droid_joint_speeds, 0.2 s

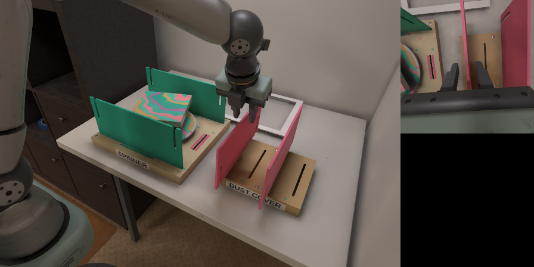R joints 7 19 -45 103 36 55 -67, 456 -323 162, 34 0 -94, 0 -100 0, 31. Torso joints 353. Base. Camera -55 -499 507, 69 40 -61, 51 -86 0

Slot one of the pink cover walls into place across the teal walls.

[0.12, 0.12, 0.12, 0.19, 0.19, -0.24, -0.23, 0.72, 0.000, 0.000, 0.000, 0.00]
